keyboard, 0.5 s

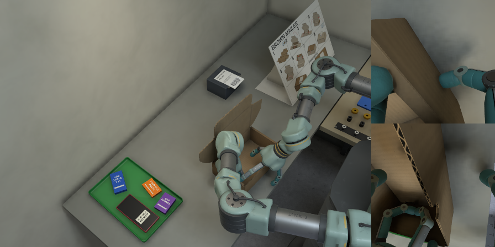R 175 1155 697, -46 89 3, 7 7 -100, 142, tips 0 -74 147, 64 38 147, -77 43 142. L 68 1192 687, -1 100 -1, -70 -1 -72, 6, tips 0 17 130, 7 -5 127, -7 -5 127. Base. Camera 1208, -6 77 63, 100 8 0

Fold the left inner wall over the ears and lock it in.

R> w1 x15 middle 0 1 0 L> a2 r14 q1 z14 thumb 0 12 4 index 10 -6 3 middle -11 -7 4 B 0 0 -0.1
